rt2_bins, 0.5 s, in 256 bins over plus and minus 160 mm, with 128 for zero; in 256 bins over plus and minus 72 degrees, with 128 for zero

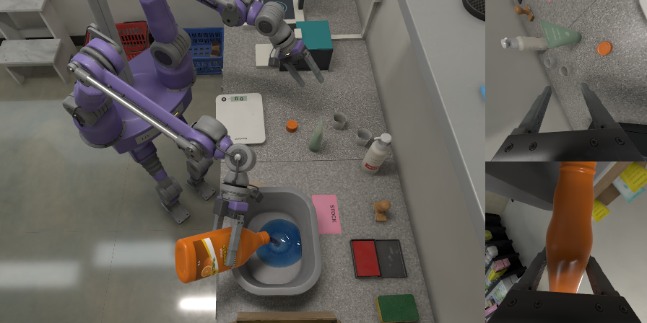R 641 -225 192, 45 -76 -47, 78 9 61, 60. L 444 354 183, 58 21 -79, -74 -27 -62, 60. Camera 852 -329 1047, -36 33 -87, 71 70 -3

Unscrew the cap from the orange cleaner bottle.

0 133 141 150 105 136 127 83 128 128 128 128 128 128 63
